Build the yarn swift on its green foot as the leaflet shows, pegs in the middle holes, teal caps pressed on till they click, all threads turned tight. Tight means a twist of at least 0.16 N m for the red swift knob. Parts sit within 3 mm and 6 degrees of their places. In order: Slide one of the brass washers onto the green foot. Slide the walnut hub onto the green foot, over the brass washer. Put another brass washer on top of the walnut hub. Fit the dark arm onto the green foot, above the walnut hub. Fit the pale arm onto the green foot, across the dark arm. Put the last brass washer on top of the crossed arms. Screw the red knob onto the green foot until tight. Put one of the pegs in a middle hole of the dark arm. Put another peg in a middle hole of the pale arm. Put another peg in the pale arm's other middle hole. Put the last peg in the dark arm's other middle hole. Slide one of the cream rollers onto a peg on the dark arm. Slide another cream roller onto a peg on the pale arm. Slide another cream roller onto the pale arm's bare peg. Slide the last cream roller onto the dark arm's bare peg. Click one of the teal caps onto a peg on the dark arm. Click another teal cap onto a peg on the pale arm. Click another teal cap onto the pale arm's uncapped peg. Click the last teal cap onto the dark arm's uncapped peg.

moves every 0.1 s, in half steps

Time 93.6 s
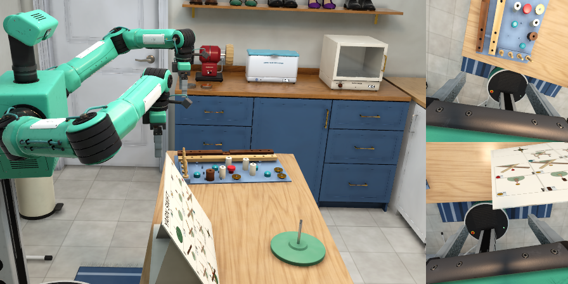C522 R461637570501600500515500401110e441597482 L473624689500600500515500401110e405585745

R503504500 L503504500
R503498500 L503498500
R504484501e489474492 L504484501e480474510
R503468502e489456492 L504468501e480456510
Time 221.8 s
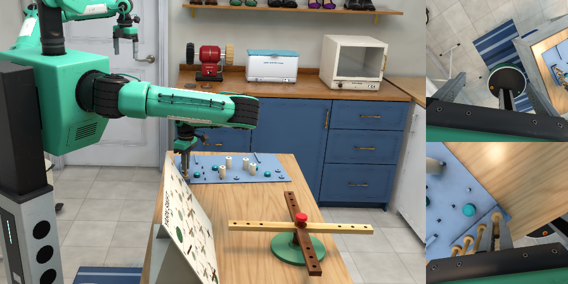C522 R479691651501600501458501409009e529610577 L404601752500600500580500440110e317562744

R503474500
R508446493e502462497
R523432473
R541436446
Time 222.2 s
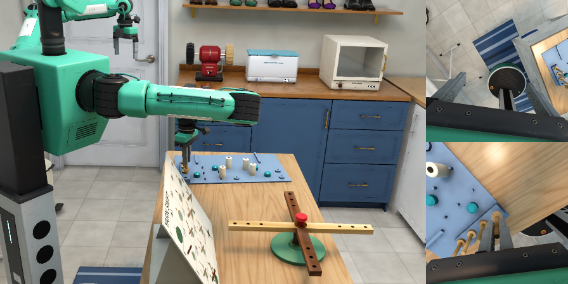C522 R481681649501600501458502409009e530605571 L404601752500600500580500440110e317562744

R554456423
R563476410
R567490405
R566494407
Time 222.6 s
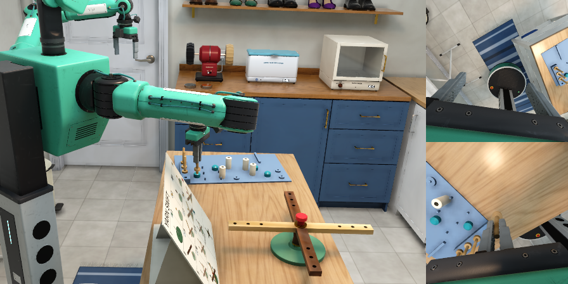C522 R493674630501600502458502409009e524602543 L404601752500600500580500440110e317562744

R564494408
R566494407
R564494408
R566496407
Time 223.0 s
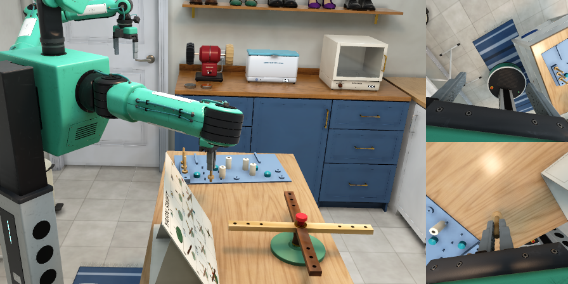C522 R506672610501600502459502409009e511602519 L404601752500600500580500440110e317562744

R566496407e422502411
R567494405e420506414
R566494407e421508425
R566496407e424508435
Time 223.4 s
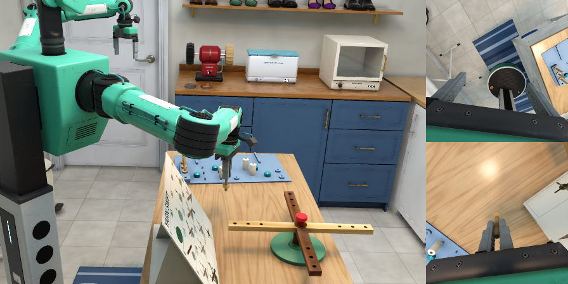C522 R519670590501600502458502409009e495602502 L404601752500600500580500440110e317562744

R566496407e430506447
R566494407499500502500e433506452
R566494407e439502459
R567494408e445506466
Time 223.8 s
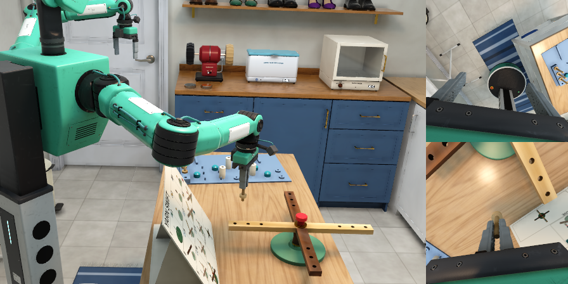C522 R532668569500600502459502409009e483603493 L404601752500600500580500440110e317562744

R566496407e450502470
R566496407e455500473
R566494407e463500479
R567492405e468502483
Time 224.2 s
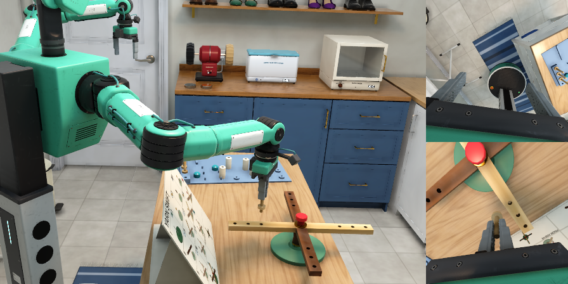C522 R545666549500600502459502409009e478604490 L404601752500600500580500440110e317562744

R566496407e477498487
R566496407e478498489
R567496405e489504494
R568494406e491502496
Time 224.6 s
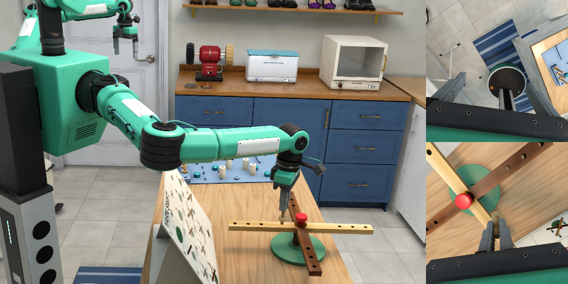C522 R558663528500600502459502409009e478604490 L404601752500600500580500440110e317562744

R566498407e498496499
R567496408e503496502
R566504410e512498507
R559516422e514498508
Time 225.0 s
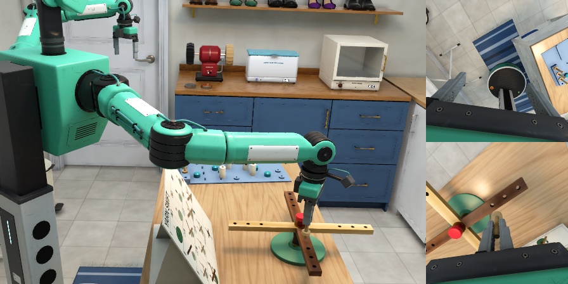C522 R571662508500600502459502409009e483604493 L404601752500600500580500440110e317562744

R540530447e503504502
R522538474
R510528493
R506514499
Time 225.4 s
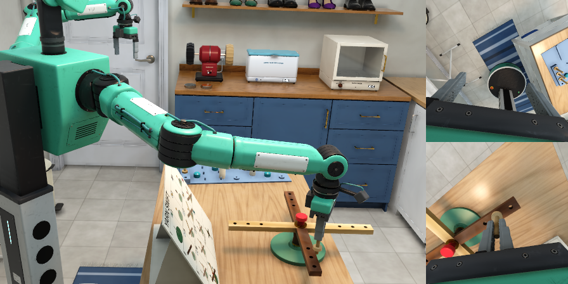C522 R576667501501600501459502409009e487604496 L404601752500600500580500440110e317562744

hold
hold
hold
R504508501
R504510501
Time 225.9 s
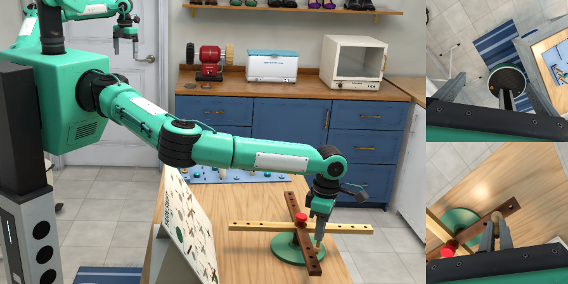C522 R576667501501600501459502409009e487605496 L404601752500600500580500440110e317562744

R504510501
hold
hold
R496512505
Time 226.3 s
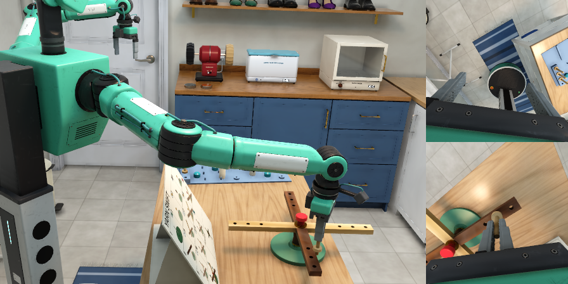C522 R576668501501600501459502409009e487605496 L404601752500600500580500440110e317562744

R487516508
R488516506
R495516504
R500518503
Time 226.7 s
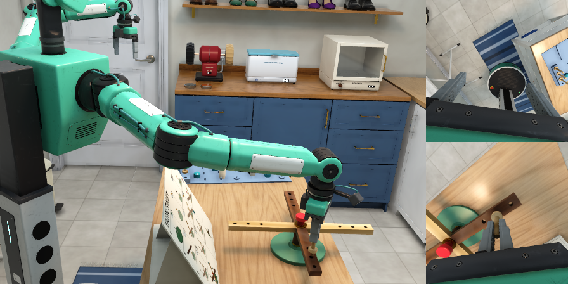C522 R573670502501600501459502409009e485605494 L404601752500600500580500440110e317562744

R504522501
R504528501
R504530501
R504524501
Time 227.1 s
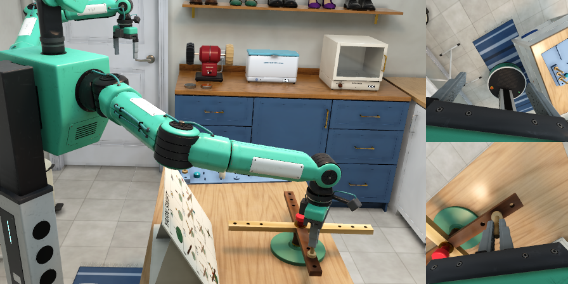C522 R573674502501600501459501409009e486605495 L404601752500600500580500440110e317562744

hold
hold
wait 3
R504506498
hold
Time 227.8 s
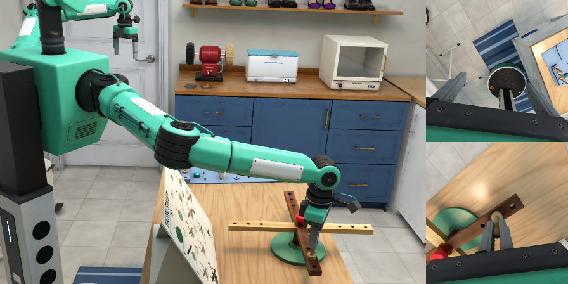C522 R573675502501600501459502409009e486605495 L404601752500600500580500440110e317562744

hold
hold
R504506501499500502514
hold
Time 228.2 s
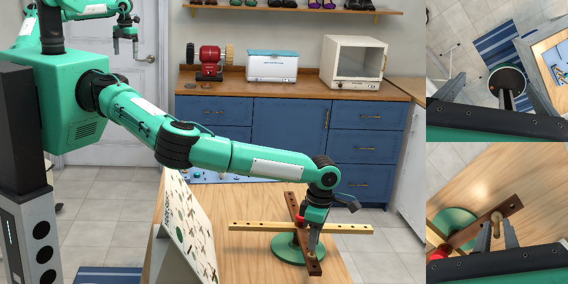C522 R573675502501600501459501409023e486605495 L404601752500600500580500440110e317562744

hold
hold
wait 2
R504478501
R503446502e468496479
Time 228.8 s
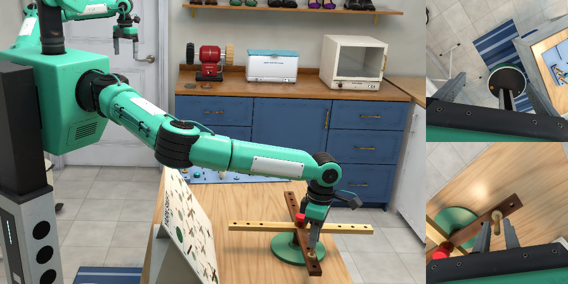C522 R574671502500600501459501409023e486604495 L404601752500600500580500440110e317562744

R497420510e464490475
R490414523e459486474
R474434551e453490472
R458462579e452492471
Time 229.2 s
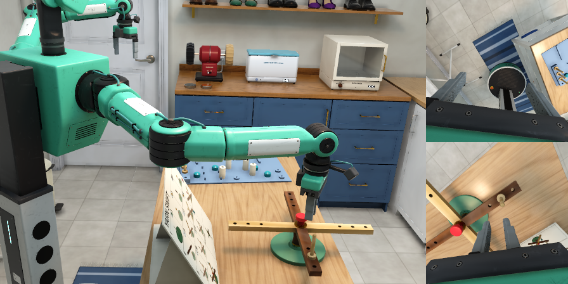C522 R569654510501600501459501409023e482603492 L404601752500600500580500440110e317562744

R447494593e449500471
R445512596e460502477
R445520599e464500481
R445520599e468506483
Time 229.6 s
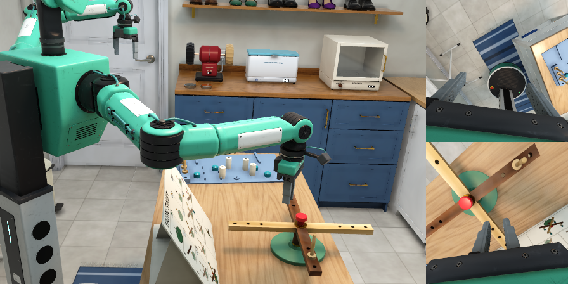C522 R557655530501600500459500409023e477603490 L404601752500600500580500440110e317562744

R444520598e478502489
R442522599e483500490
R442522599e491502496 Le474502495
R444518601e498502499
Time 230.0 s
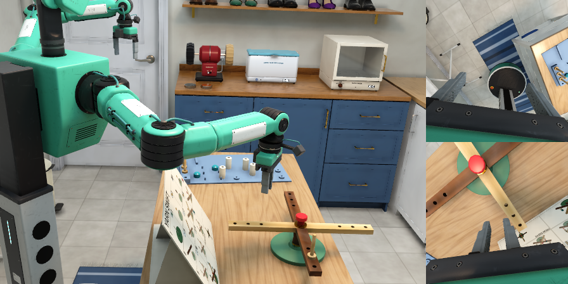C522 R544658551501600500459500409023e478603490 L404601752500600500580500440110e317563744

R445518599e504498501
R445522596502500501500e512500507
R445520599e522502514
R445518599e532498521
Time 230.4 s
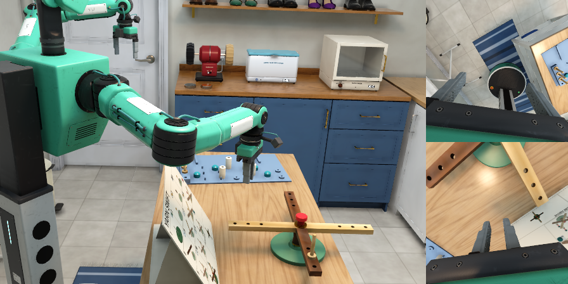C522 R532661572501600500458501409023e484603494 L404601752500600500580500440110e317562744

R444520598e538496526
R444520598e546496535
R445518596e552498544
R445518596e557498551
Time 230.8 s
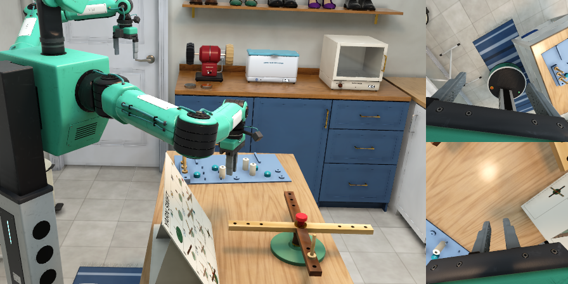C522 R519665593501600500458501409023e496602503 L404601752500600500580500440110e317562744

R445518596e561498561
R444520598
R445518596
R445518596
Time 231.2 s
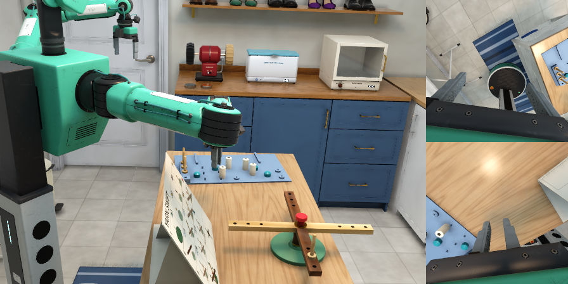C522 R507668614501600500458501409023e511601520 L404601752500600500580500440110e317562744

R445518596
R445518596
R445518596e553498628
R445518596e544496634
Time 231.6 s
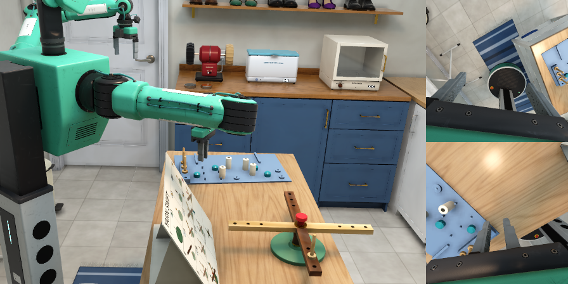C522 R495671634500600500458500409023e524602544 L404601752500600500580500440110e317562744

R445516599e536496638
R445516596
R446518595
R449522587
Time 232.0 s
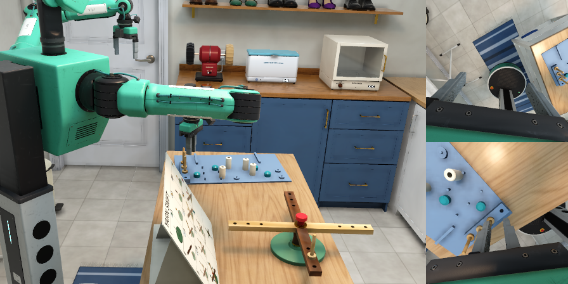C522 R483674655500600500458500409023e530603572 L404601752500600500580500440110e317562744

R463526565
R477528540
R491520518
R500508507503500500500
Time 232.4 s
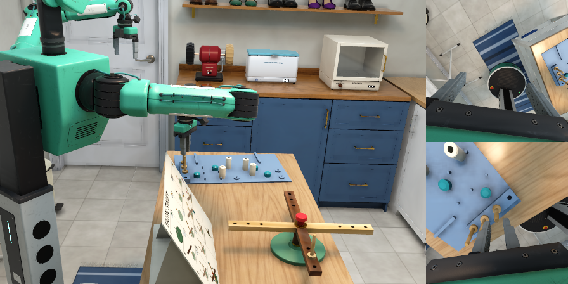C522 R478678662500600501458501409023e529607585 L404601752500600500580500440110e317561744

hold
hold
hold
hold
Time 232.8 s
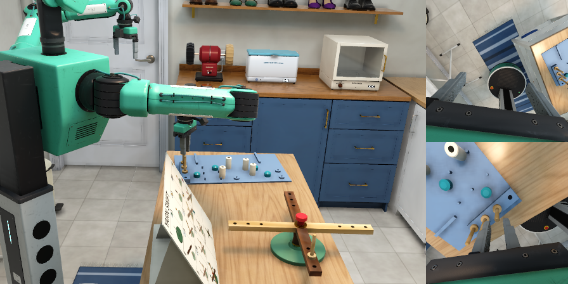C522 R478678663501600501458501409023e529607585 L404601752500600500580500440110e317561744

R504502501
hold
hold
R502502501
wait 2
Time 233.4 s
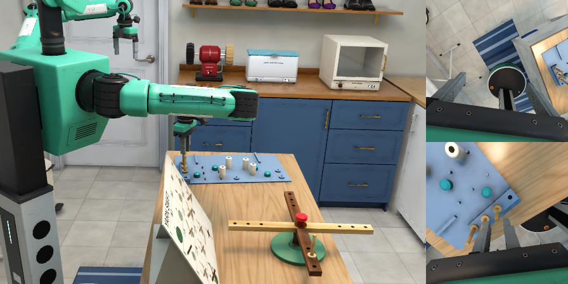C522 R478678663501600501458502409023e529607585 L404601752500600500580500440110e317562744

R502532501
R502560501e496516525
R503568500e495518526
R504558501
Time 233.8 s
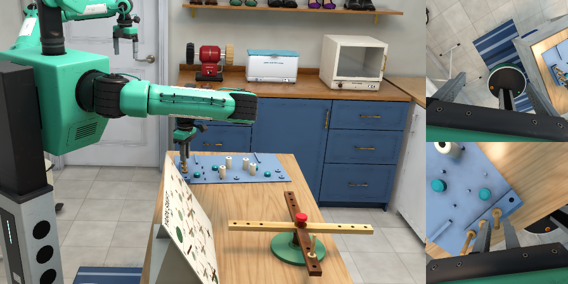C522 R478687663501600501458501409023e529610587 L404601752500600500580500440110e317562744

R503536500
hold
hold
R502502501499500502477
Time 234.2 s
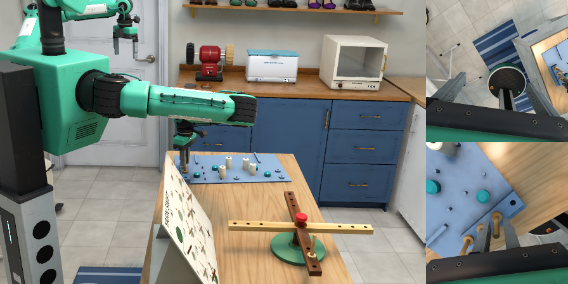C522 R478691663501600501458501409023e529612587 L404601752500600500580500440110e317561744

hold
hold
hold
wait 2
R504476501
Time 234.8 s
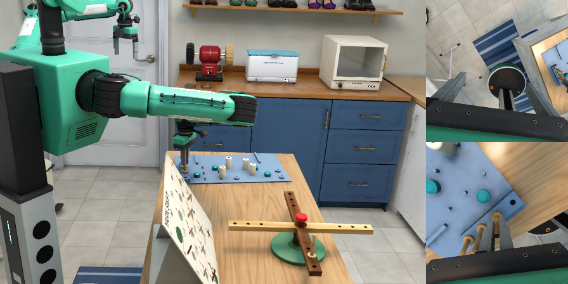C522 R478691663500600501458501409009e529612587 L404601752500600500580500440110e317561744

R510448497
R528434479500504500500
R549436459500506500500
R568456444500508500500
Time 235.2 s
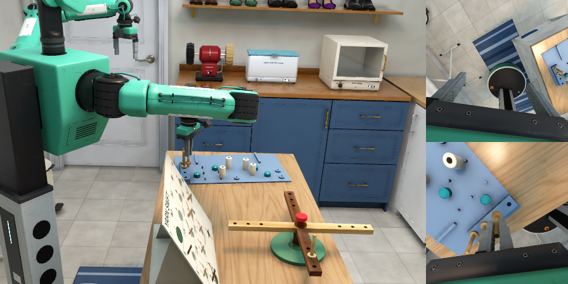C522 R483678658500600501456501410009e530606578 L404601752500600500580500440110e317561744

R582476432499510502500
R586490430499510502500e492476398
R585494431500510500500
R585496431498510499500
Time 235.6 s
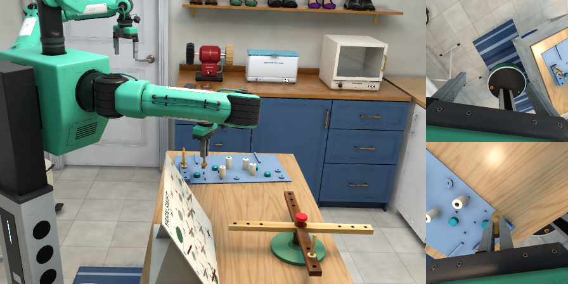C522 R500673643500600502450502413009e527602555 L404601752500600500580500440110e317561744

R584496428498510499500
R587496428500510500500
R586496430500510500500
R587496428499512502500
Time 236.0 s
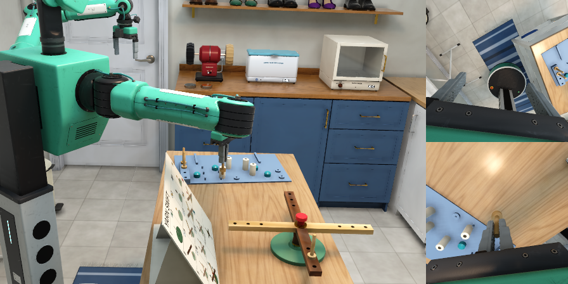C522 R517671627500600502444502417009e521602536 L404601752500600500580500440110e317561744

R584496428497512500500
R587494428498510499500
R586494430500510500500
R583496430500510500500
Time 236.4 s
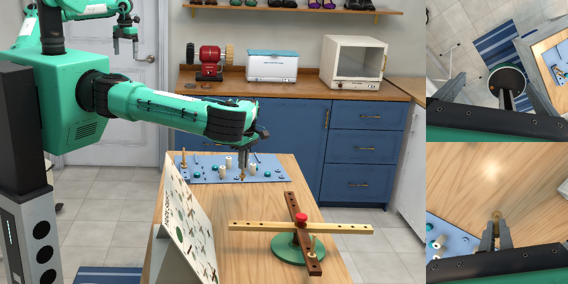C522 R535669612500600501437501422009e514601523 L404601752500600500580500440110e317562744

R584496428500510500500
R587496428498510499500
R586496430498510499500e475502466
R587496428500510500500e476504469
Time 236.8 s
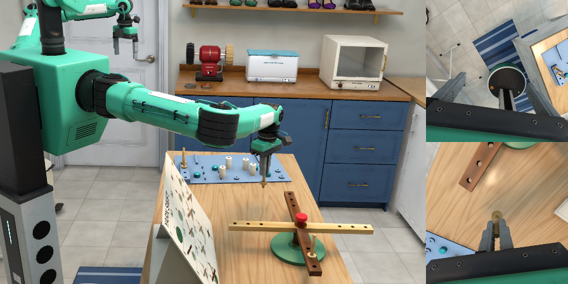C522 R552668596500600501431501427009e509601517 L404601752500600500580500440110e317562744

R586494430500510500500e479502474
R587494428500510500500e484498481
R584496428498510499500e488498486
R584496428498512499500e491500488
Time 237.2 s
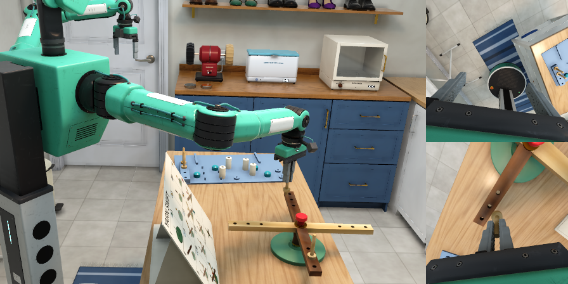C522 R570666580500600502426501433009e508601515 L404601752500600500580500440110e317562744

R586496430500510500500e495500494
R586496430500510500500
R586496430498510499500
R587498428497510500500
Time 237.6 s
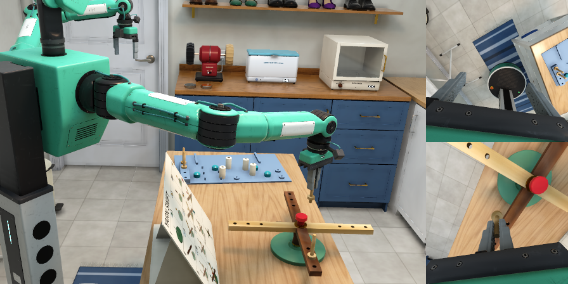C522 R587664565500600502421501439009e510601518 L404601752500600500580500440110e317562744

R590498428497510500500
R589498432498510499500
R588498431498510499500e523492535
R584506436500510500500e527490548
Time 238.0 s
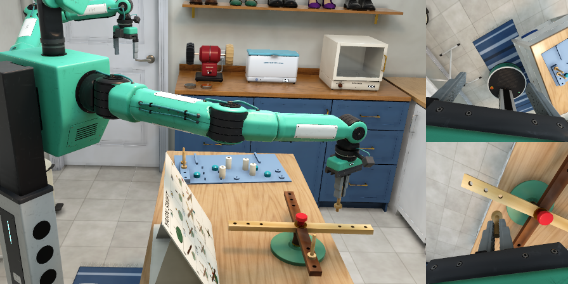C522 R604662549500600501417501445009e517602529 L404601752500600500580500440110e317562744

R579516442498508499500e534496568 Le475498496
R561530459497506498500
R541538479
R524534491
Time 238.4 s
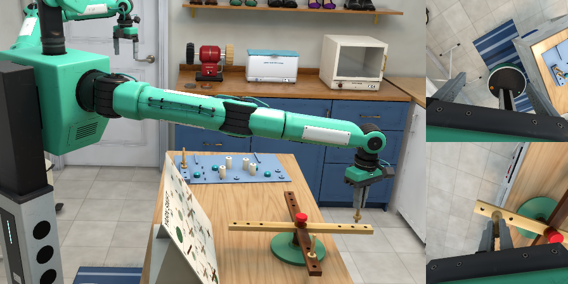C522 R614666540501600501414502449009e525605547 L404601752500600500580500440110e317561744

hold
R515508496
hold
R516506499
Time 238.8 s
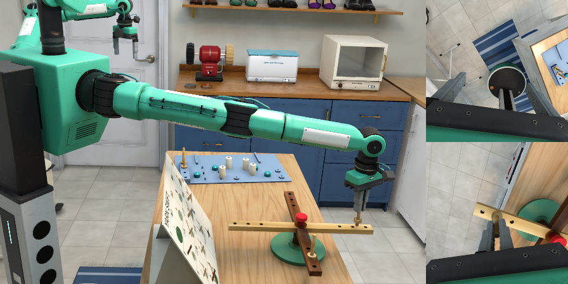C522 R615668540502600501414502448009e526606549 L404601752500600500580500440110e317561744

hold
R511510506
R504514515
R501516516
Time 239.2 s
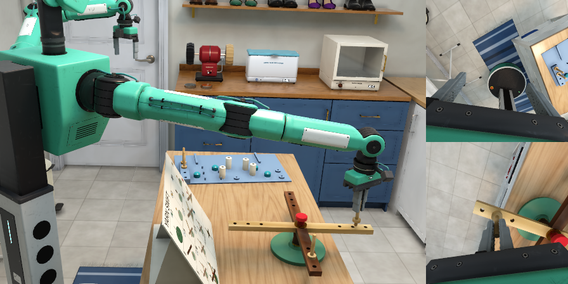C522 R614668541501600500414501448009e525605546 L404601752500600500580500440110e317561744

R504516511
R508516503
R510520503500500503500
R512526501
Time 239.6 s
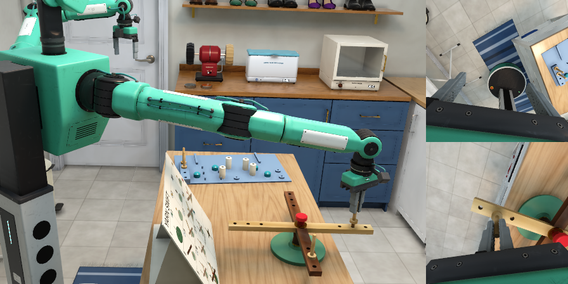C522 R613671543501600501414501449009e524606544 L404601752500600500580500440110e317561744

R513532500
R512526497
hold
R511508498
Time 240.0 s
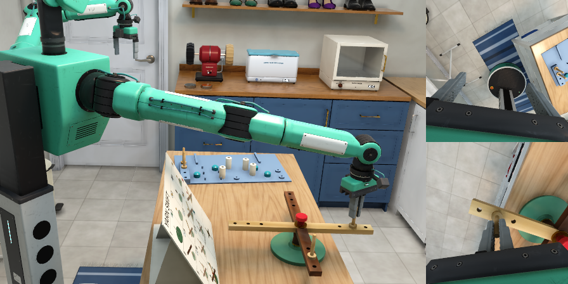C522 R613674543501600501414501449009e524608546 L404601752500600500580500440110e317561744

hold
hold
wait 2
R512508497
hold
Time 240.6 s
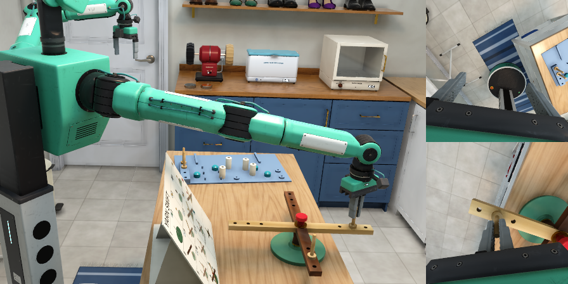C522 R613675543501600501414501449009e524608546 L404601752500600500580500440110e317561744

hold
R511506498500500500514
hold
R511506498
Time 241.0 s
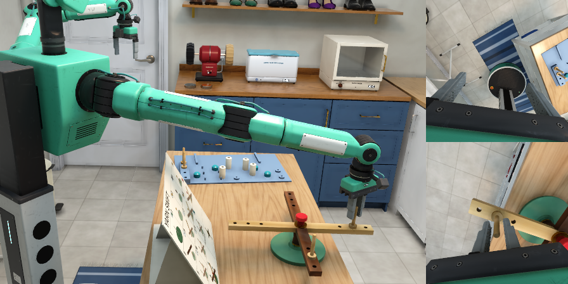C522 R613675543501600501414502448023e524607545 L404601752500600500580500440110e317561744

hold
hold
R511478498
R509448502500500503500
R492428514
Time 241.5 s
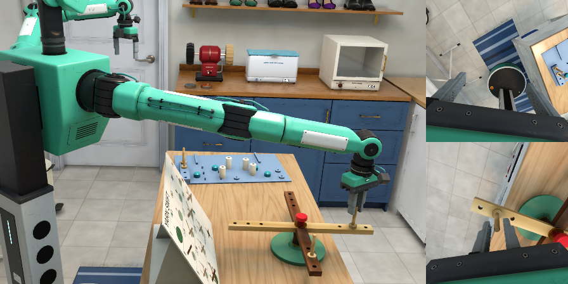C522 R613669543501600501414501449023e524605543 L404601752500600500580500440110e317561744

R472424534502496501500
R447448553502492501500
R431478568502490501500
R424504578499490502500
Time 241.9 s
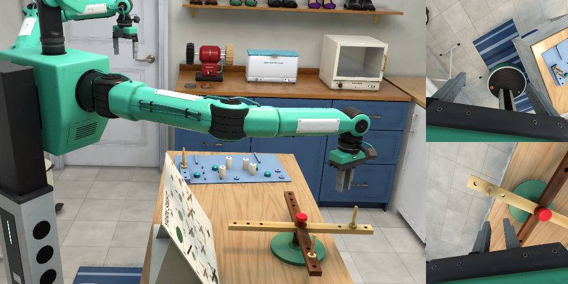C522 R602657553501600501417502445023e516600527 L404601752500600500580500440110e317561744

R422514579500490503500
R421518581500490503500
R421520578502490501500e468504456
R421520578502490501500e474506465
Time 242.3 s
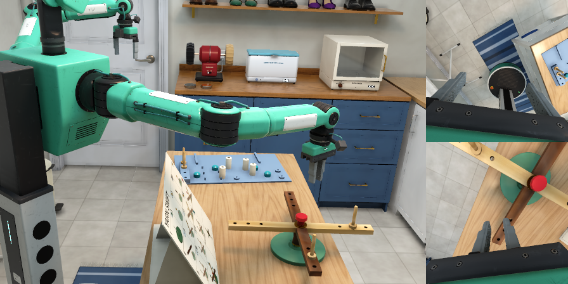C522 R585659570501600500421501439023e511600518 L404601752500600500580500440110e317562744

R421518578502490504500e481504476
R421518581502488504500e488500483
R421520581500488503500e491498488
R421520581500490503500e496498495
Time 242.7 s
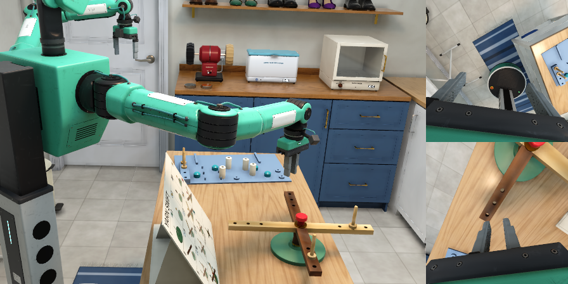C522 R567661586501600501426501432023e510601517 L404601752500600500580500440110e317562744

R420518580500490503500
R420518580502490501500
R421518578502490501500
R421518578500490503500
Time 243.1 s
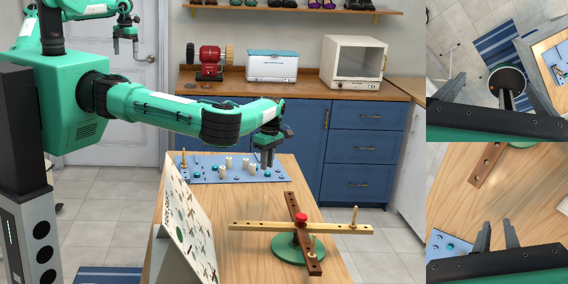C522 R550664603501600501431501427023e512601521 L404601752500600500580500440110e317562744

R421518578500490503500
R422516579502490501500e522492537 Le472500497
R422516576502490501500
R424514578502488501500
